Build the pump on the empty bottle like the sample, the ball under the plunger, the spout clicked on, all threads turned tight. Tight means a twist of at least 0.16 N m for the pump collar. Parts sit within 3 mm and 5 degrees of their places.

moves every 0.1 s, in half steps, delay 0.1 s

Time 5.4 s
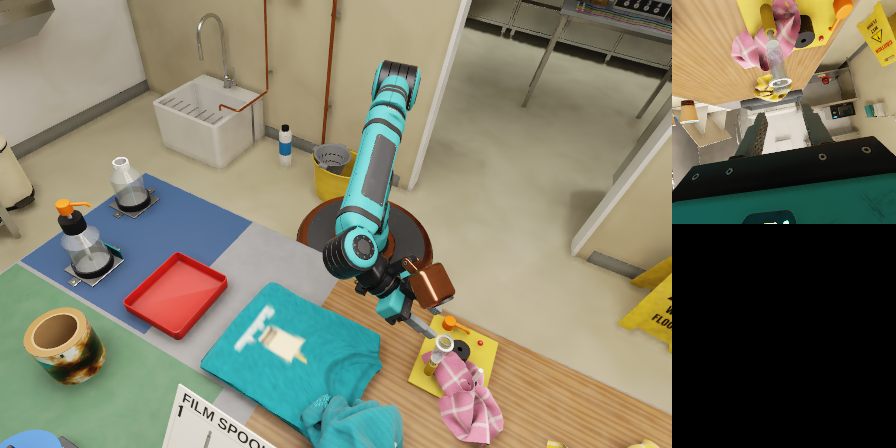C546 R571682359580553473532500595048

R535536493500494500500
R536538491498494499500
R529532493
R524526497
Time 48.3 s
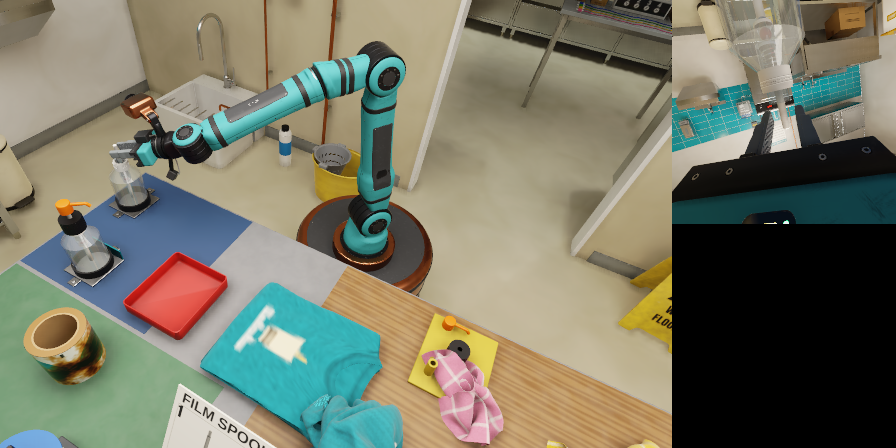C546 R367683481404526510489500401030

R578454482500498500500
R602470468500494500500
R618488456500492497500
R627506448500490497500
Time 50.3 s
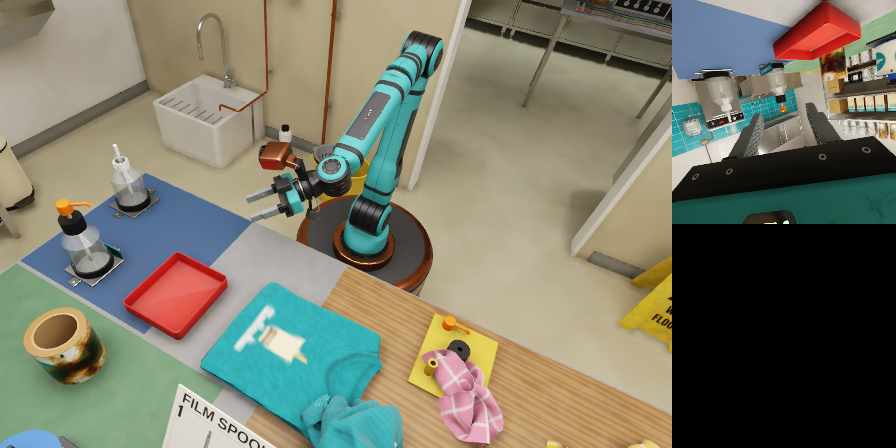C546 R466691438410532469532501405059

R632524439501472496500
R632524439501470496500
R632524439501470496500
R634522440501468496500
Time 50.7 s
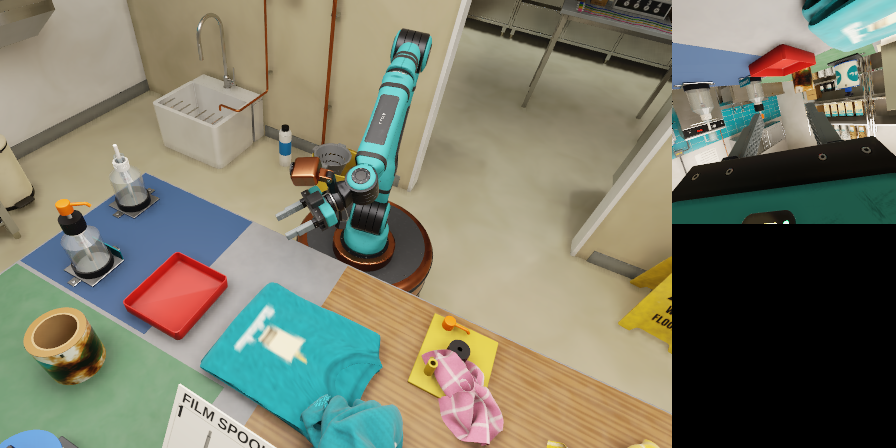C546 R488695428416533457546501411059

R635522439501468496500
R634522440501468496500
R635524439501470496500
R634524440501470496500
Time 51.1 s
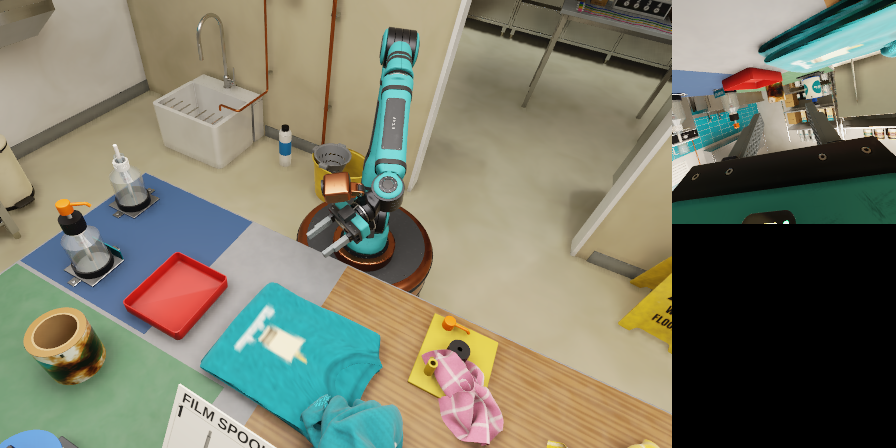C546 R510699418426535443561501421059

R635524439503470497500
R637524440503470497500
R637522440503470497500
R635522441501470496500
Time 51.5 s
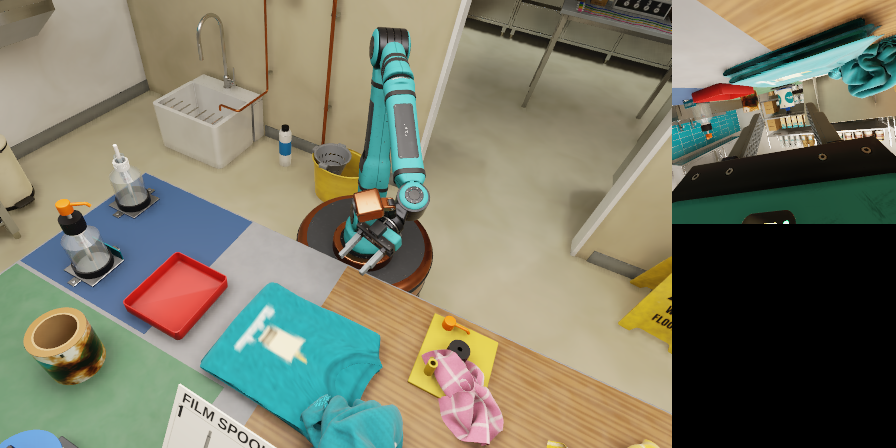C546 R533703408436537433573501431059

R635522441503470497500
R635522441503472497500
R637524440503474497500
R635524441503474497500
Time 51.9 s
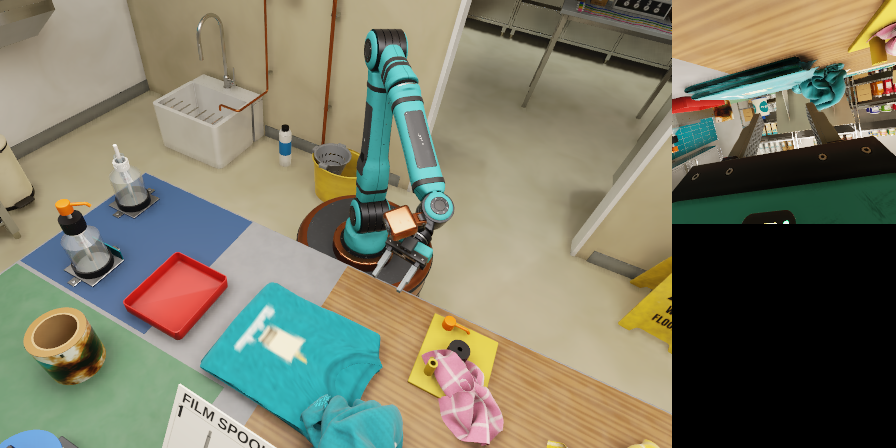C546 R555707398448539424583501444059

R637524443503476497500
R637522443503476497500
R637522443503478497500
R630522445501478498500
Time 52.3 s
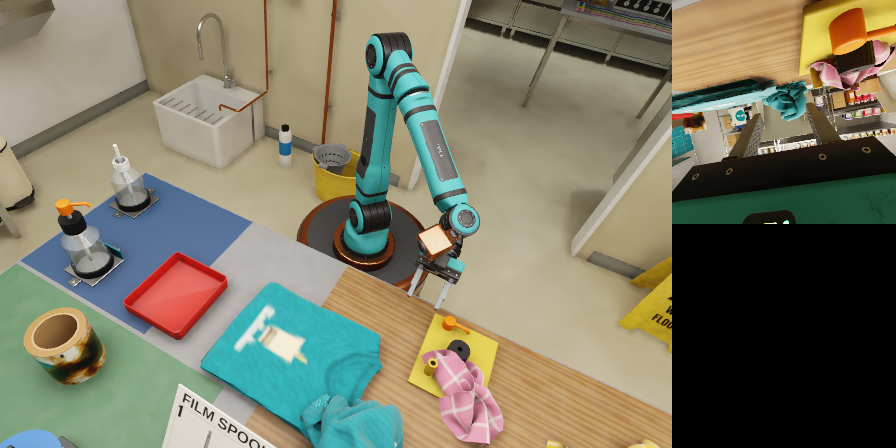C546 R578711389459541419589501455059

R621520450501482498500
R600518459501484498500
R577512468501488498500
R552506478
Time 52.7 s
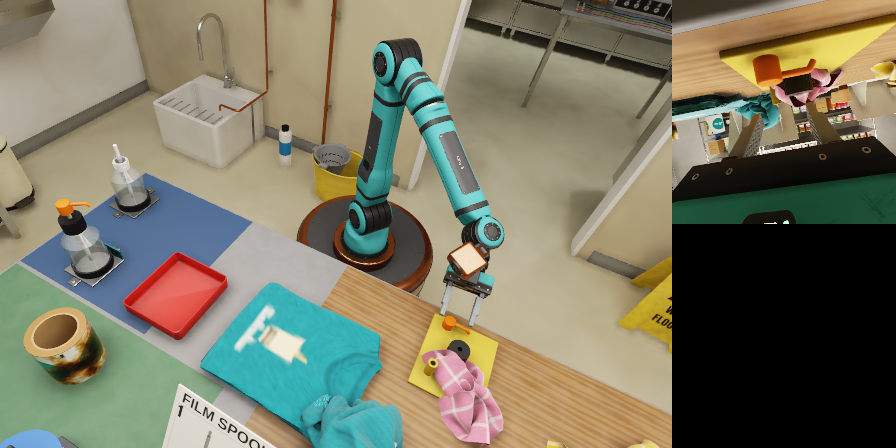C546 R597715381467542415593501464059

hold
hold
R502498501
hold
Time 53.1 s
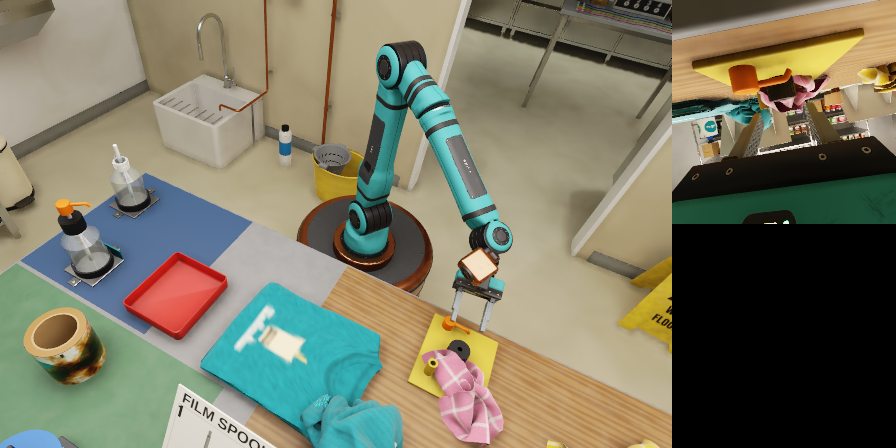C546 R602715378469542415594500466059

hold
R499498502
hold
R496498502
R493498502
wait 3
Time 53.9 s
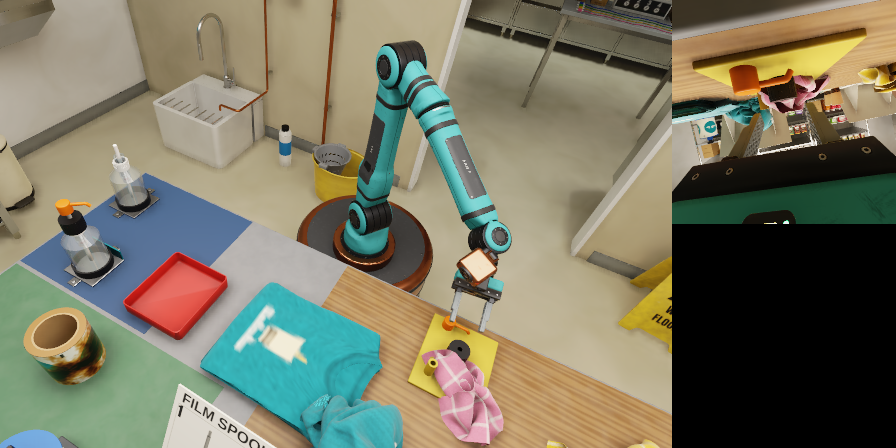C546 R601716378469542415594500466059

R494508485
R487518468
R482530453
R481530451
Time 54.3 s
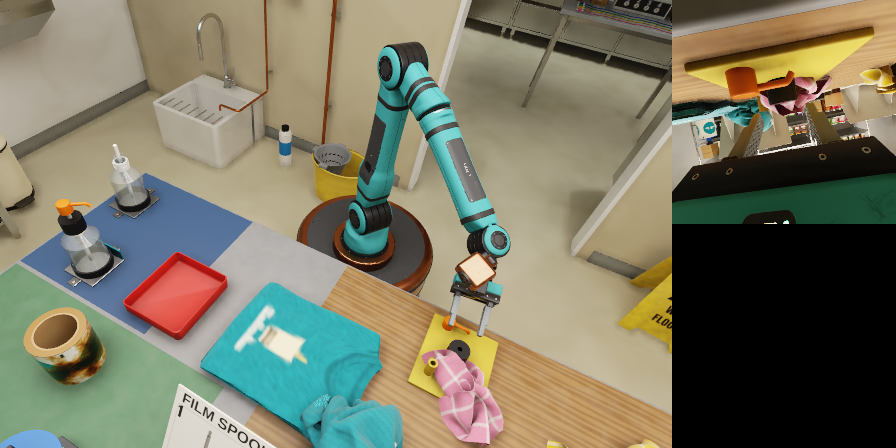C546 R600718375469542415594500466059

R484526457
R487520466
R486514473
R490512478
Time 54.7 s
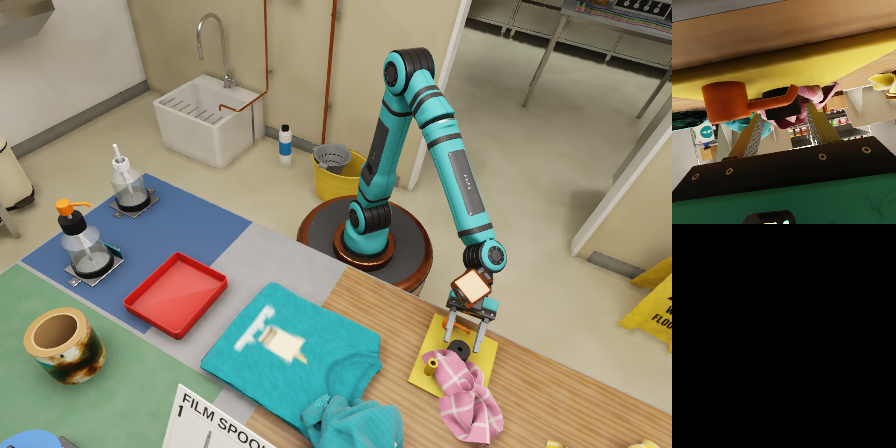C546 R597722368469542415594500466059

R493508486
hold
hold
R499498502500498500460
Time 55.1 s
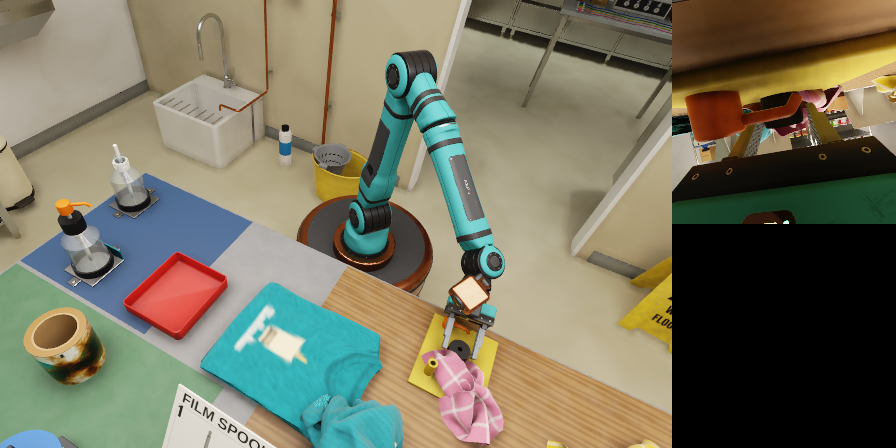C546 R597724365469542415594500466059

R499498502500498500460
R499498502500500500460
R499496502498500499490
R499492502500500500490
R499474502500500500490
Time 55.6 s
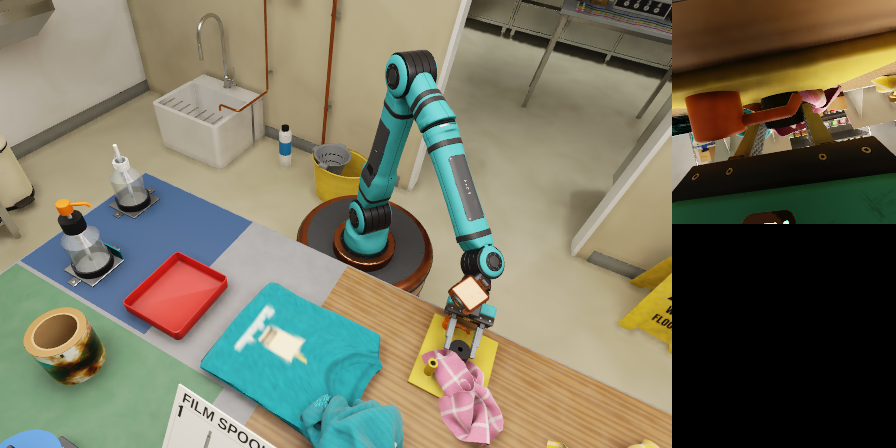C546 R597724365470542415594500467049

R499452507
R502434525
R506428549
R505434575498502499500
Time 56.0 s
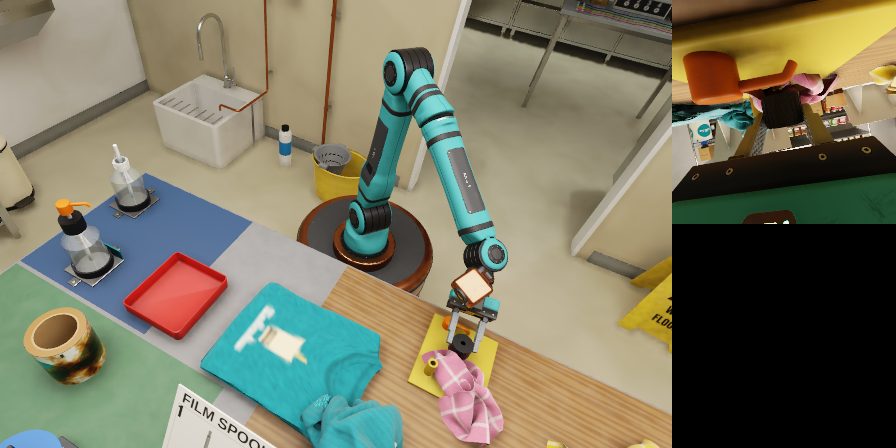C546 R597717367470542415594500467049

R495440590498504499500
R464448593500506500500
R426452584500510500500
R396456574500512500500
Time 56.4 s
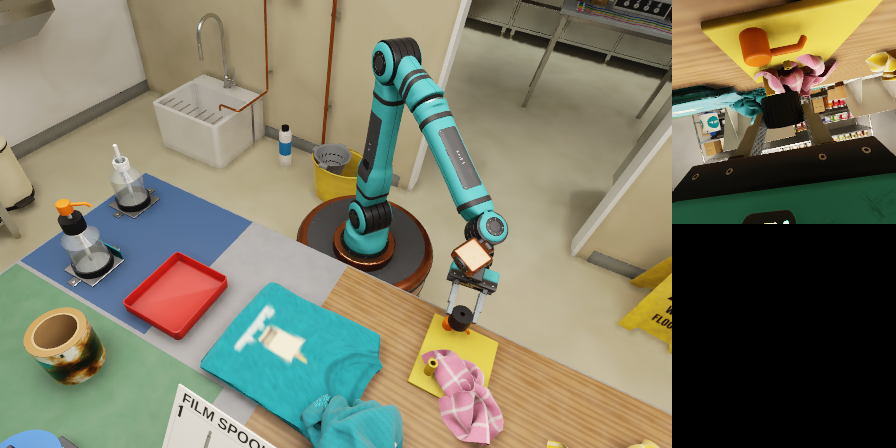C546 R594707381468542415594500465049

R378458567500516500500
R369460562500520500500
R366462563500522500500
R365464561500524500500
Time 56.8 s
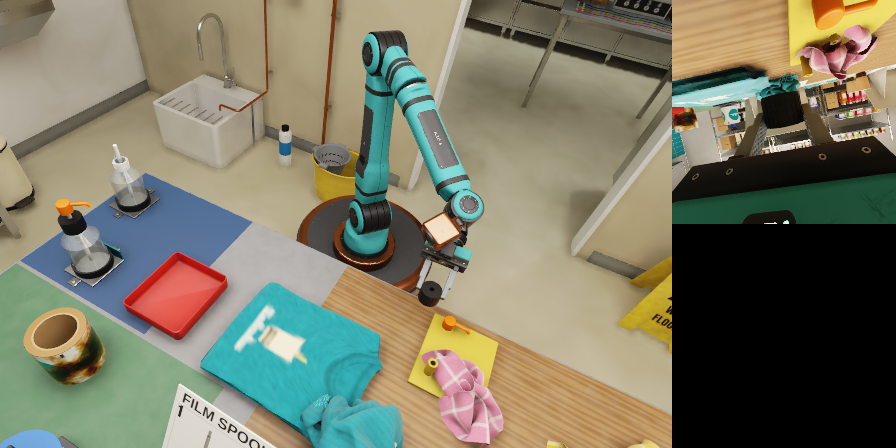C546 R575701392461542418590499456049

R365464561500524500500
R363466560502526501500
R363468560502526501500
R363470560502526501500
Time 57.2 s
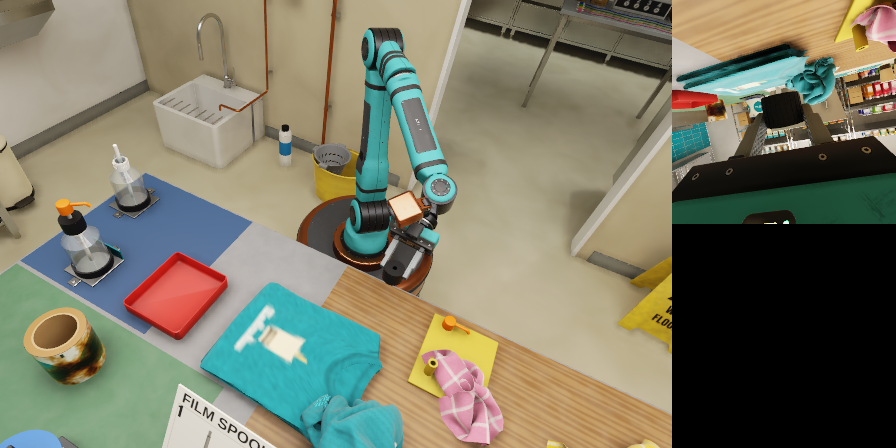C546 R552695402450543424584499445049

R363472560499526502500
R363472560499526502500
R363472560499526502500
R363472560502526501500
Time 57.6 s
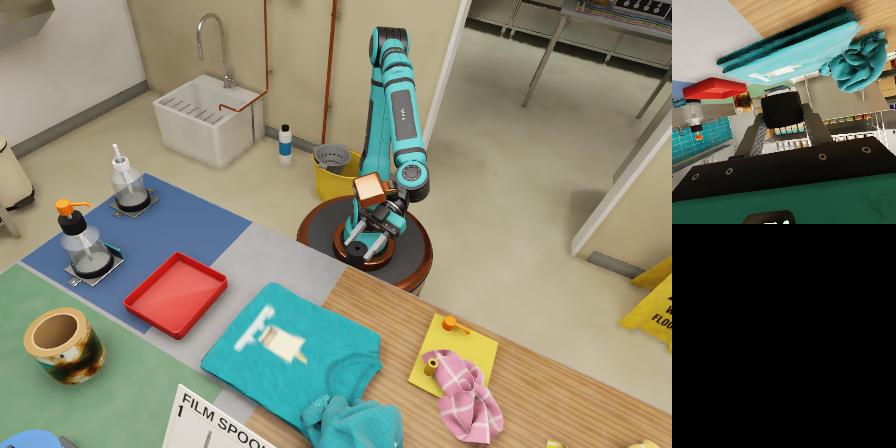C546 R529691411440542432575499434049

R363472560502528501500
R363472560500528503500
R363474560499528502500
R362474559499528502500
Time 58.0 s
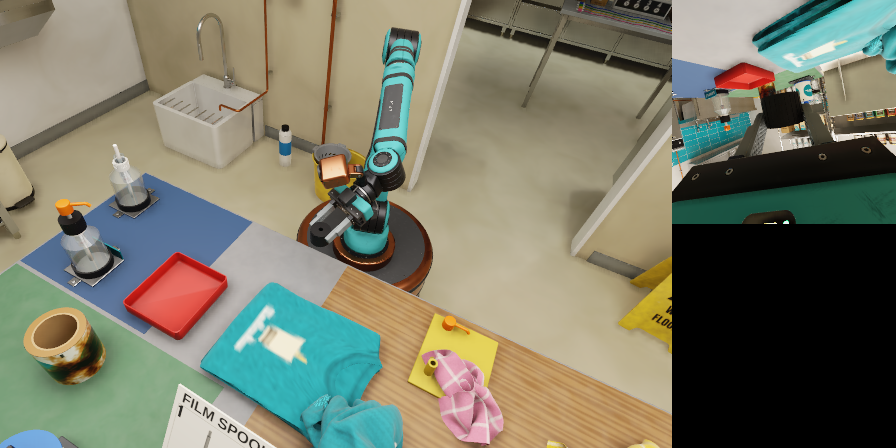C546 R506687421431543442565500424049

R360474560500528500500
R362474559502528501500
R363474560502528501500
R363476560500526503500
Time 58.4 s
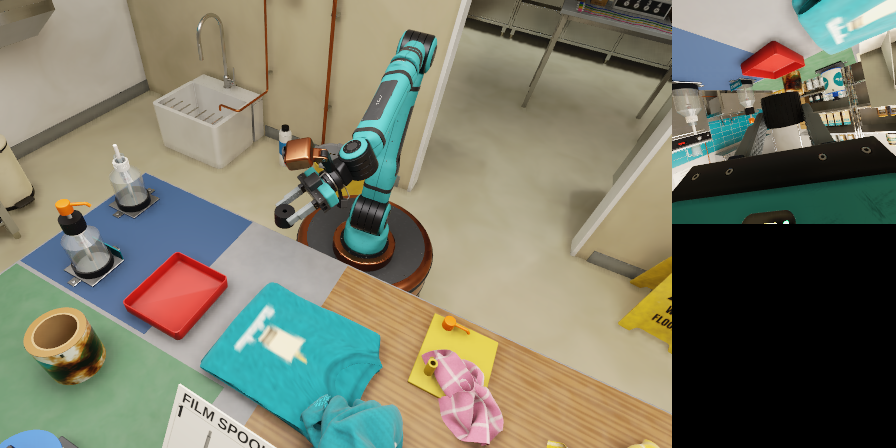C546 R483683431423543453552499415049

R363476560500524503500
R363474560499524502500
R363474560500524500500
R363474560500522500500
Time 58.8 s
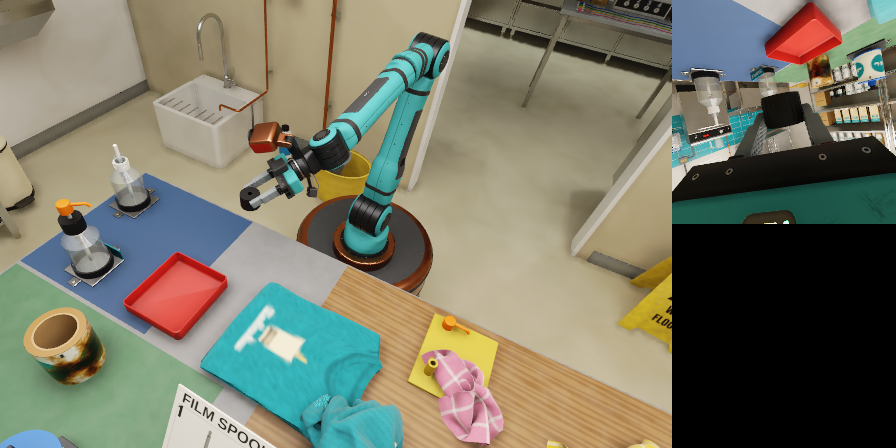C546 R461679440417543463540499409049

R363476560502520501500
R363474560500520503500
R363476560500518503500
R363474560500518503500
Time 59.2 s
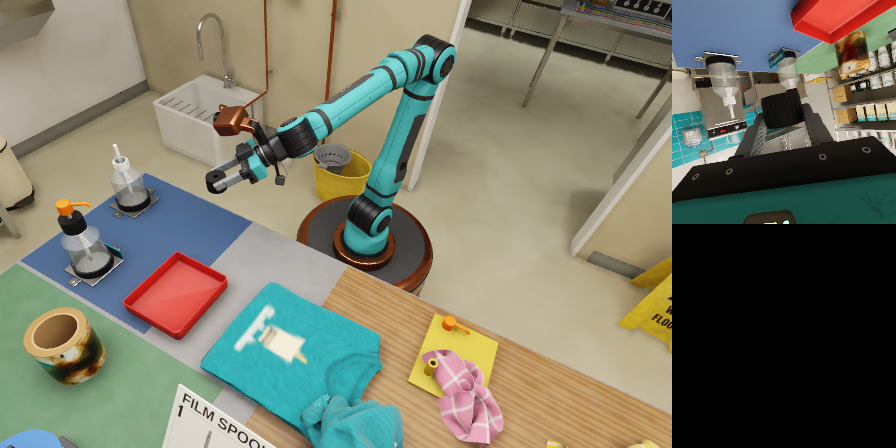C546 R438675450414543473530500405049

R363474560500516503500
R365474559500516500500
R365474559500514500500
R363474557500512500500
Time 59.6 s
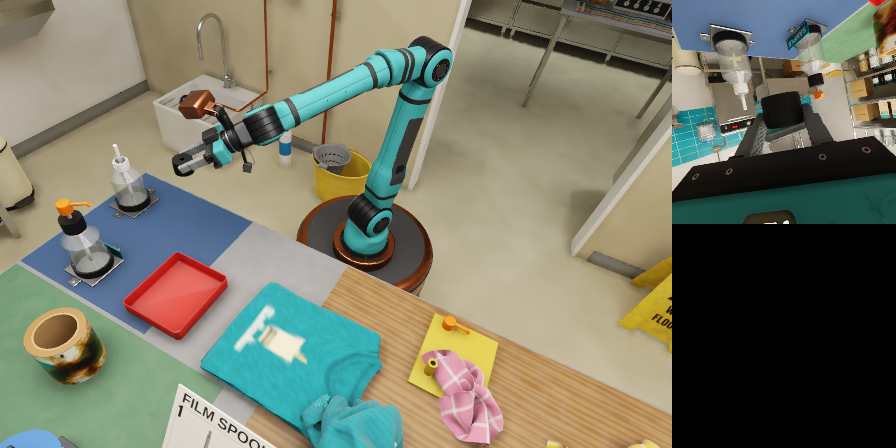C546 R416672459412543480522500402049

R363474557500512503500
R365474559500510503500
R366474557500510503500
R366474557500510503500
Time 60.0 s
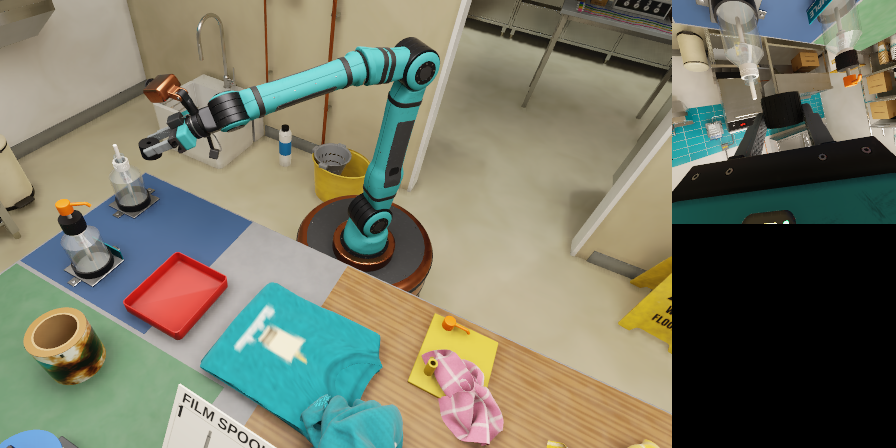C546 R393668469411543486516500401049

R370476555
R382486550502506501500
R402500543500506500500
R433516530
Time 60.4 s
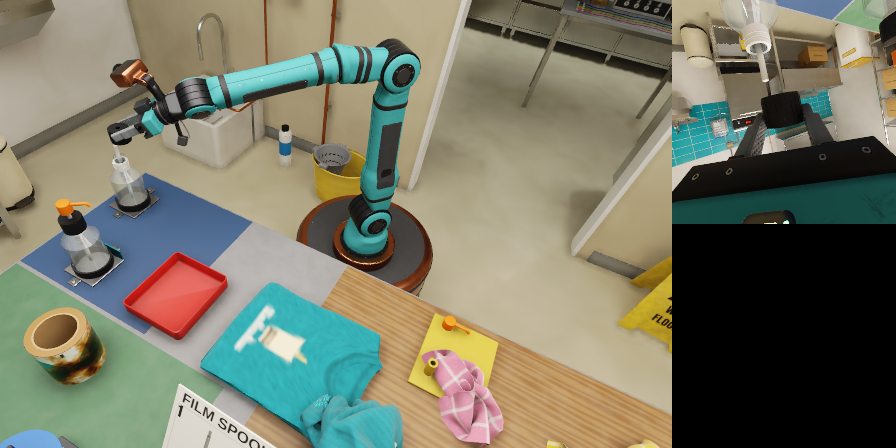C546 R372665477410543489512500401049

R463528519
R488524508
hold
hold
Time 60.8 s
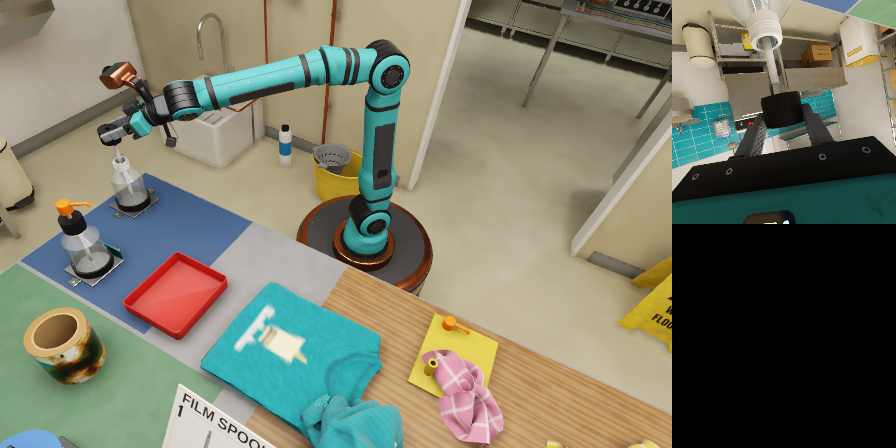C546 R365669480410543491510500401049

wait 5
R506496502
hold
hold
hold
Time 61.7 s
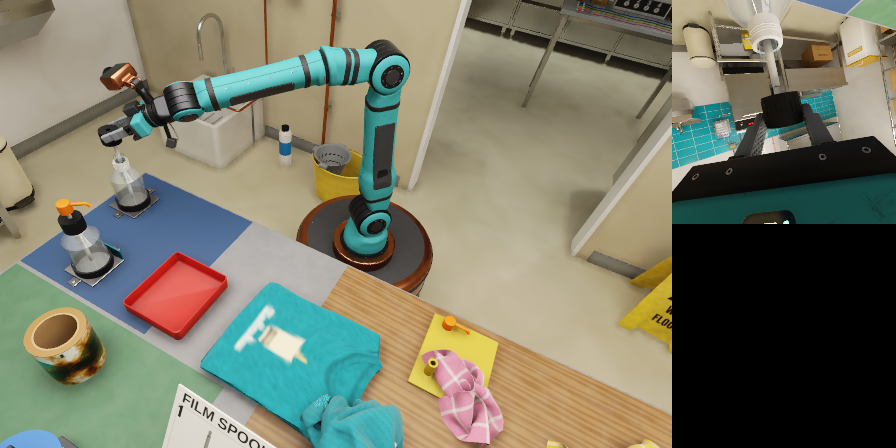C546 R366670480410543491510500401049

hold
R504516501
R506536502
R506550502
R503550503
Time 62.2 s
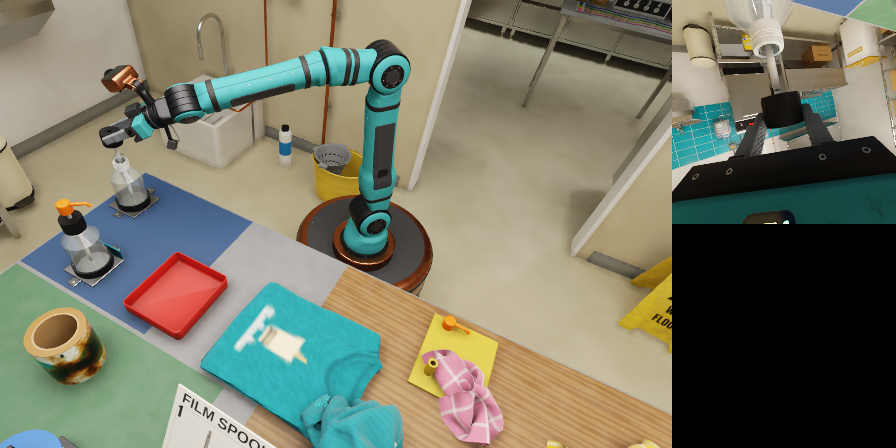C546 R366672480410543491510500400049

R503540503
R503530503
R503524503
R503522503
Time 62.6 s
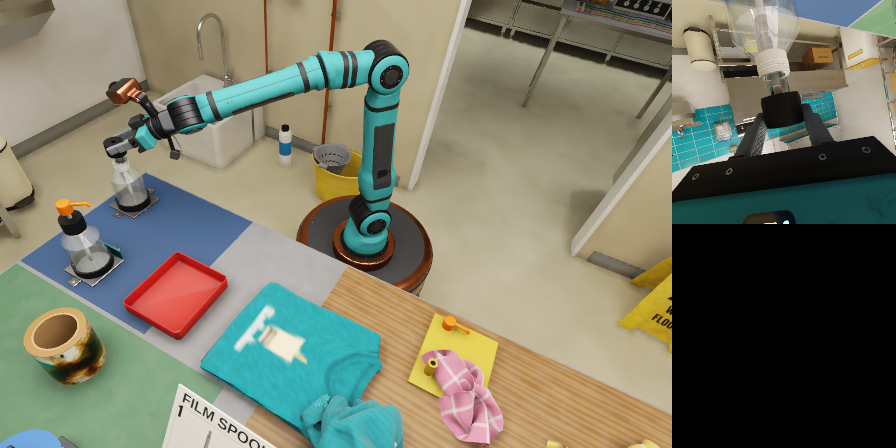C546 R366680480410543491510500401049

R502526501
R503528500
R503528500
R503522500
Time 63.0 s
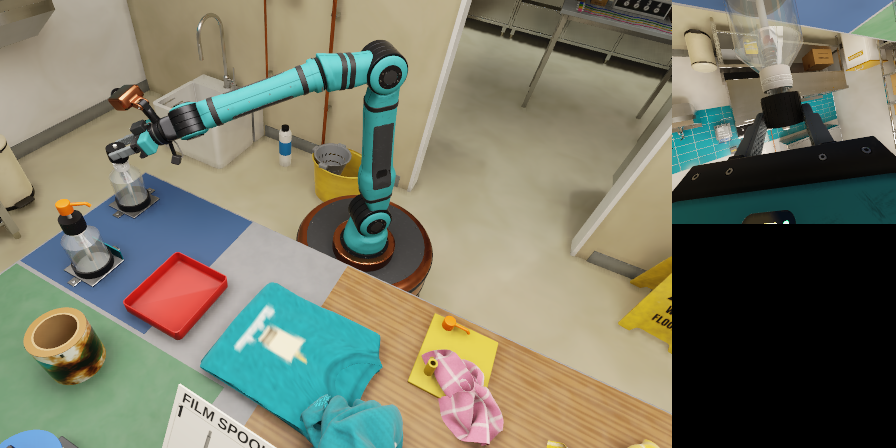C546 R366685481410543491510500401049

R503514503
hold
hold
hold
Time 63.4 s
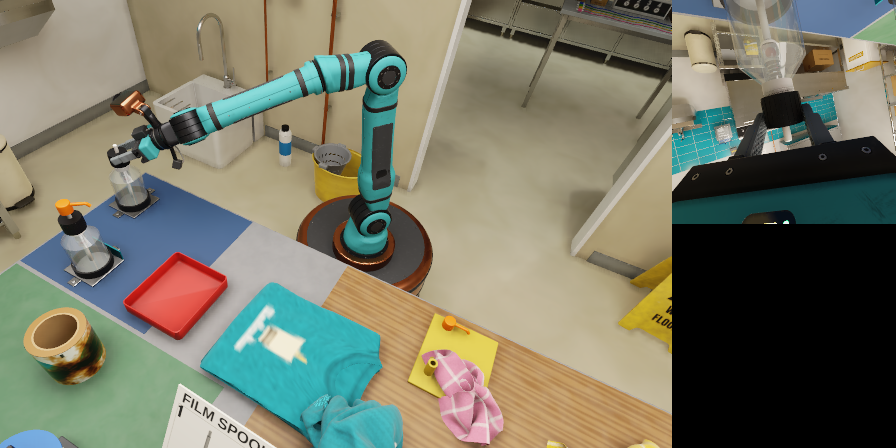C546 R366688481410543491510500401049

R502496501
hold
hold
hold
R502496501500500500525
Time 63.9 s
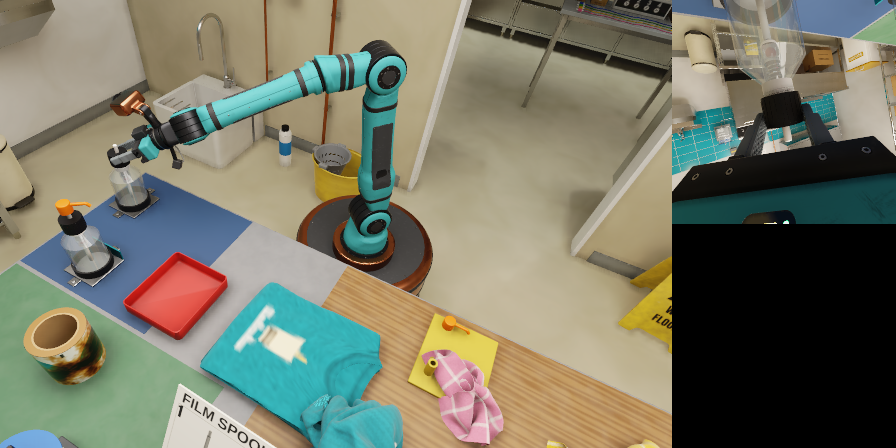C546 R366688481410543491510500401049

hold
hold
hold
hold
R505490504501502493500
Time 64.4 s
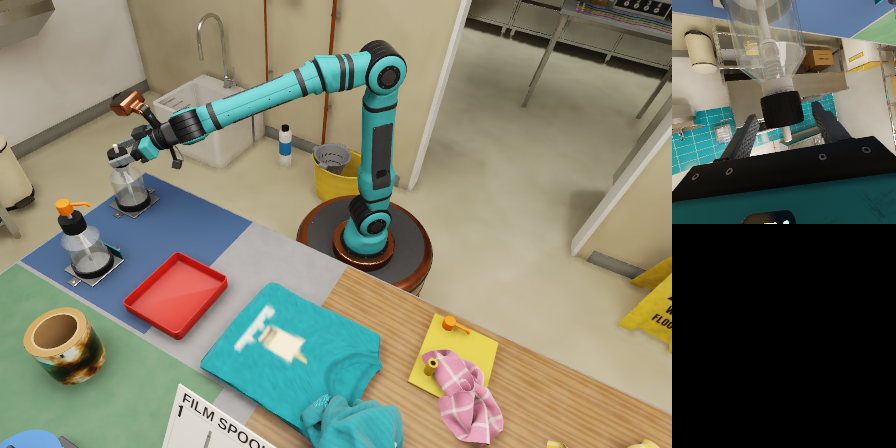C546 R366688480410543491510500401074

R507480504500506484500
R509470502502508473500
R509466502502508460500
R508468499504498451500
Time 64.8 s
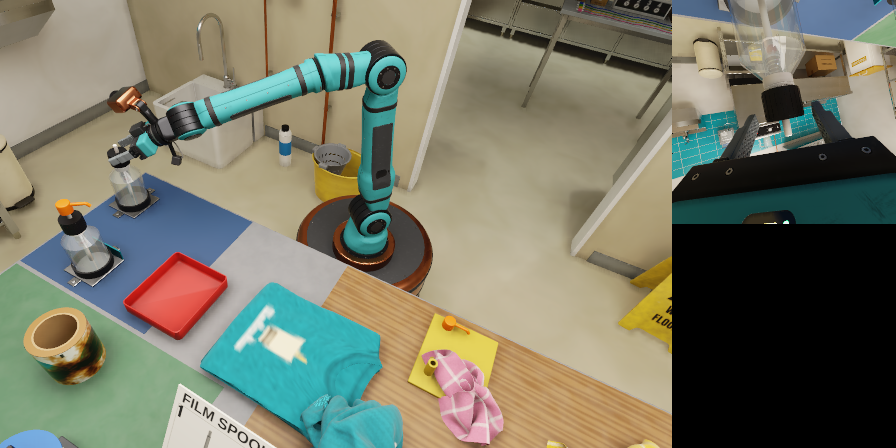C546 R366686481413549494507500400074

R507476498505482447500
R507482495508468447500
R507486495509458445500
R507488495511454447500
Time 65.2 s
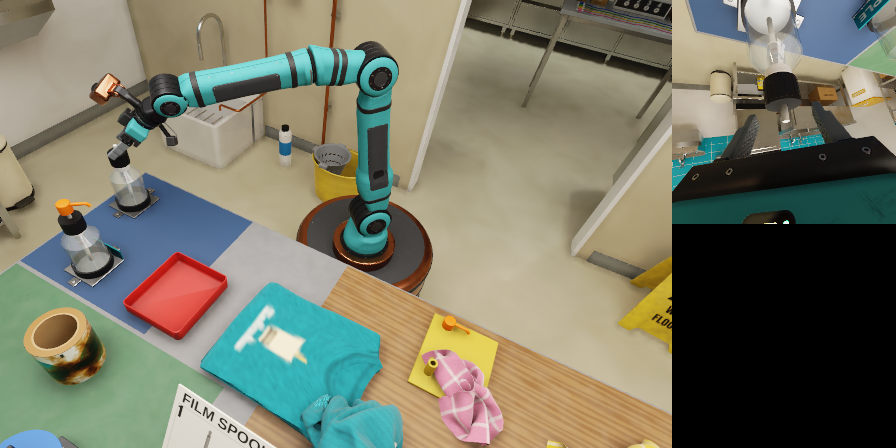C546 R367682481431572492513501401074

R504494498514450449500
R503498497516446453500
R503500500518440463500
R504500498517436470500
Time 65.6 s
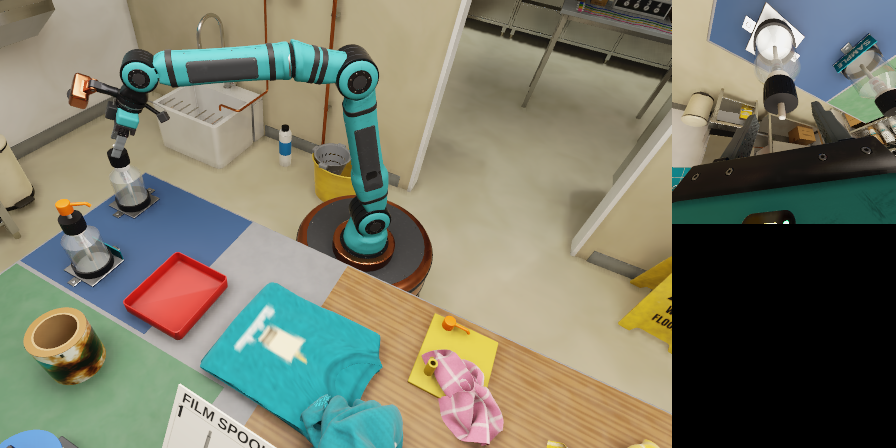C546 R367681480459590483540501408074

R504500501516432477500
R506502502518432479500
R505502504520432483500
R503502505521432484500
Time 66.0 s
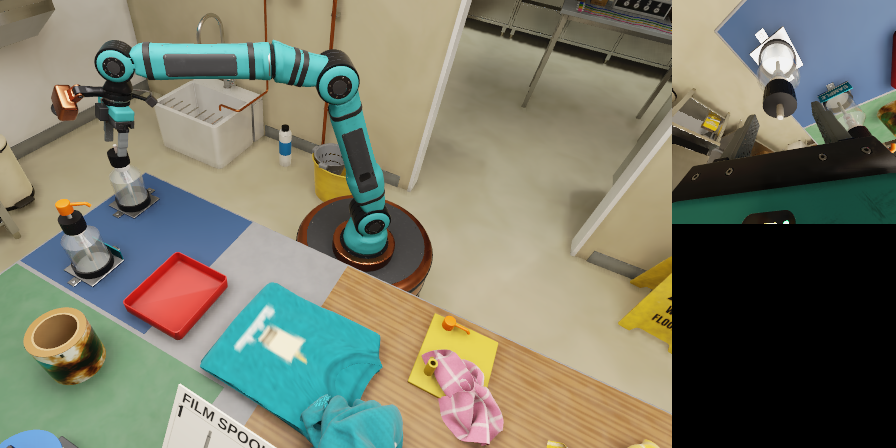C546 R368681480481596481572500430074

R502502504523432485500
R500502506523434488500
R499504504523438491500
R502502504521446494500
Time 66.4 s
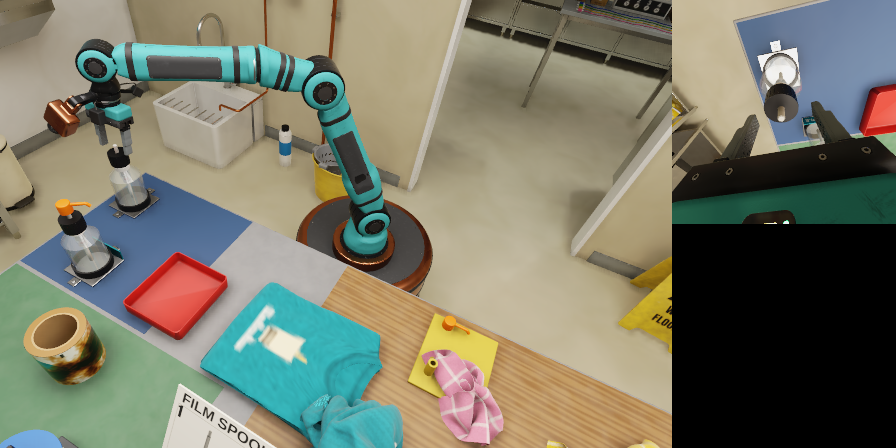C546 R368682480495599489593500464074

R500500503517460496500
R502498504511472499500
R500498503506486500500
hold
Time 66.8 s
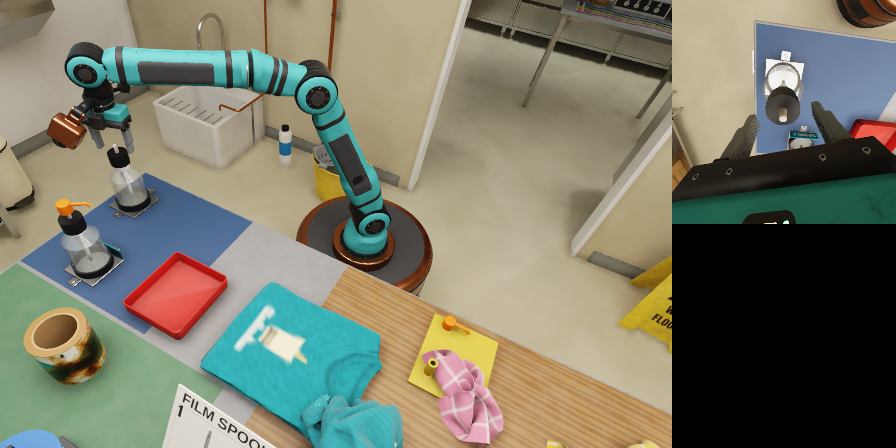C546 R368683480500600499599500490074

hold
hold
R503496503500500500500
R503498503500500500490
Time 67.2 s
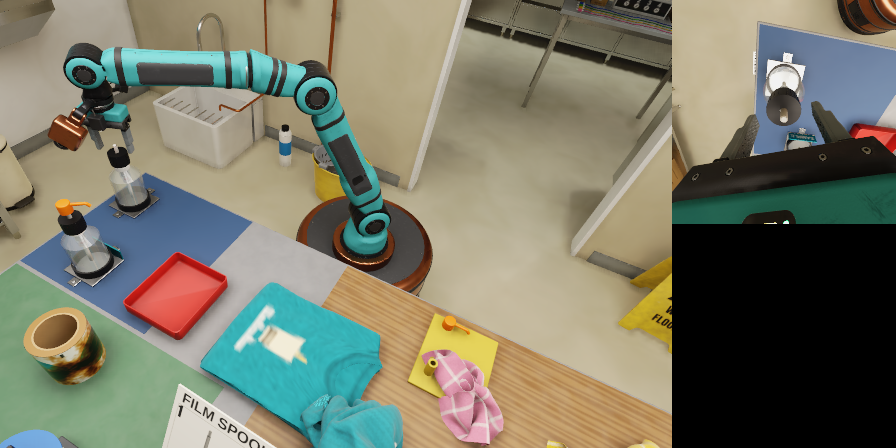C546 R367683481500600500600500492074

R503510503
R502526501
R502538501
R502540501
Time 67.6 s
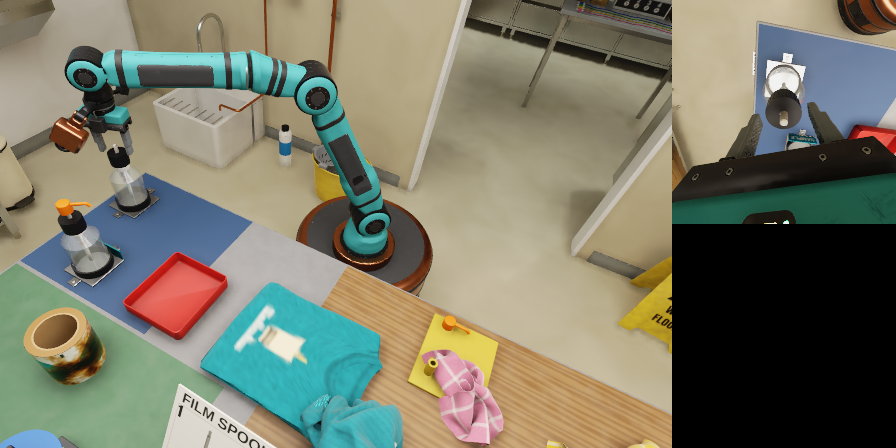C546 R367685481500600500600500492064

R503528503
hold
hold
R502498501500500500460
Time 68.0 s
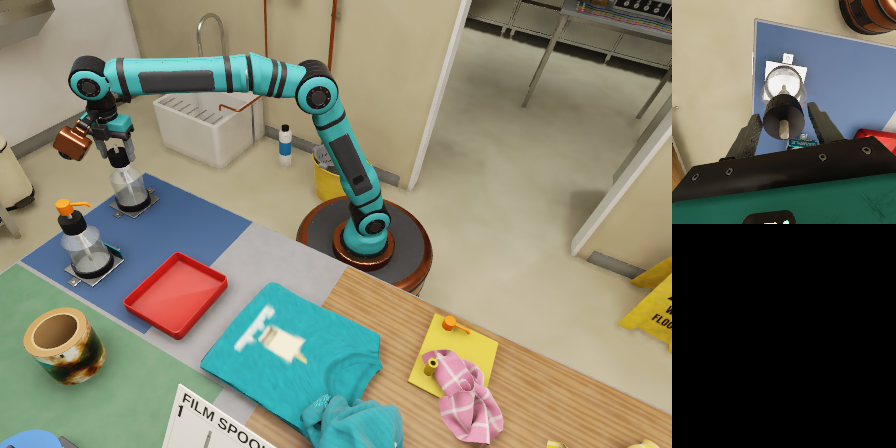C546 R367690481500600500600500492064

R502498501500500500460
R503498500500500500460
R503496500500500500490
R503496500500500500490
R503498500500500500490
R503500500
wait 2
R502502501500544500500
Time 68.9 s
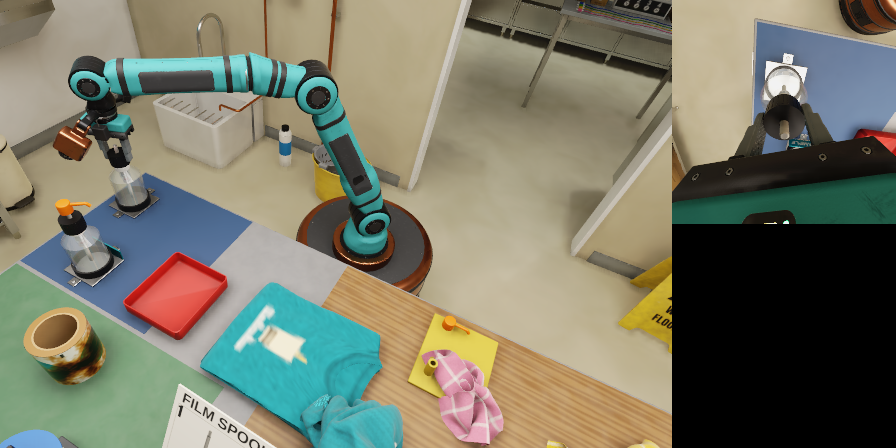C546 R367690481500600500600500492048

R502502501500590500500
R502502501500628500500
R503502500500638500500
R503502500500642500500
